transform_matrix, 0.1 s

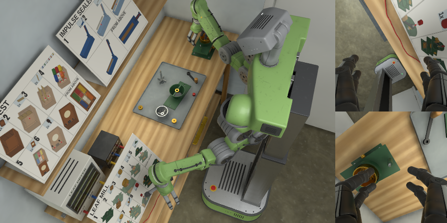R 461 -488 159, 1 -1 -100, 53 85 0, 66, tips 18 -41 146, 18 41 147, -18 41 146, -18 -41 146. L 310 450 148, 0 0 -100, 82 -58 0, 126, tips 18 74 147, 18 -74 147, -18 -74 147, -18 74 147. Base. Camera 40 807 1580, 25 -46 -85, -93 -36 -8
right matrix: -0.846 0.534 0.010 0.461 0.534 0.846 -0.008 -0.488 -0.012 -0.001 -1.000 0.159; gripper: 0.066; thumb: 0.018 -0.041 0.146; index: 0.018 0.041 0.147; middle: -0.018 0.041 0.146; ring: -0.018 -0.041 0.146
left matrix: 0.576 0.817 -0.001 0.310 0.817 -0.576 -0.001 0.450 -0.001 0.000 -1.000 0.148; gripper: 0.126; thumb: 0.018 0.074 0.147; index: 0.018 -0.074 0.147; middle: -0.018 -0.074 0.147; ring: -0.018 0.074 0.147
base: 0.000 0.000 0.000

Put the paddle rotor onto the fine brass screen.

right matrix: -0.846 0.533 0.005 0.476 0.533 0.846 0.001 -0.425 -0.004 0.003 -1.000 0.156; ring: -0.018 -0.042 0.146
left matrix: 0.576 0.818 0.001 0.310 0.818 -0.576 -0.003 0.451 -0.002 0.002 -1.000 0.148
